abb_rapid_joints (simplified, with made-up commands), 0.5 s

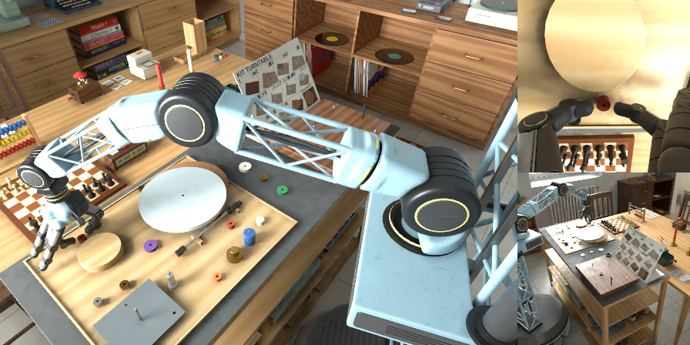R joints -6 70 4 51 -5 59 -55, 951 128 846, 0 0 -100, 42 91 0, 31, tips 0 -28 158, 30 122 159, 0 26 160, -30 122 159. Torso joints 559. Base. Camera 223 590 1709, 25 -70 -67, -95 -32 -1
MoveAbsJ [-6.5,70.3,4.3,51.2,-4.9,58.9,-54.6], v10, fine, tool0;
g_MoveTo 31.0;
Set_thumb [0.0,-28.4,158.0];
Set_index [30.3,122.4,159.1];
Set_middle [0.0,25.9,160.0];
Set_ring [-30.3,122.4,159.1];
Set_torso [558.9];
Set_base [0.0,0.0,0.0];

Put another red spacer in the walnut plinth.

MoveAbsJ [-6.5,70.5,4.2,51.0,-4.9,58.6,-54.6], v10, fine, tool0;
g_MoveTo 26.4;
Set_thumb [0.0,-24.5,158.0];
Set_index [30.3,125.1,156.5];
Set_middle [0.0,22.9,160.0];
Set_ring [-30.3,124.4,157.1];
Set_base [-0.1,0.0,0.0];
